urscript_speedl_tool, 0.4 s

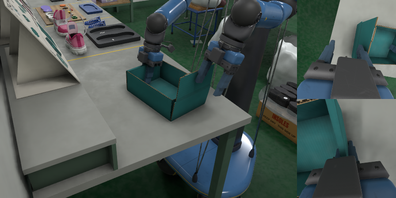R -10 540 938, -18 97 -13, -62 -1 78, 13. L 182 419 694, -34 94 -11, -59 -12 80, 65. Base. Camera 558, 0 56 83, 100 0 0

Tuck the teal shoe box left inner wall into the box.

speedl(in_tool([0.000, 0.000, 0.000, 0.00, 0.00, 0.00]), a=5) # right
rq_move(238) # right
speedl(in_tool([-0.003, 0.103, 0.012, 0.28, -0.07, 0.01]), a=5) # left
rq_move(78) # left
set_base([0.000, 0.000, 0.000])
